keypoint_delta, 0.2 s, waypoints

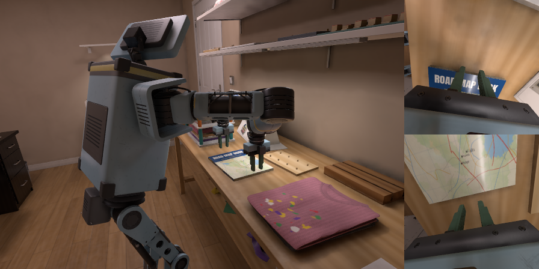R 215 483 946, 1 100 -2, 93 0 38, 30. L 92 483 1246, -1 100 2, 93 0 36, 30. Base. Camera 535, -2 31 95, 100 7 0

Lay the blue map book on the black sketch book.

R500531499463500485538500515 L500531496537501515462501486 B500500500
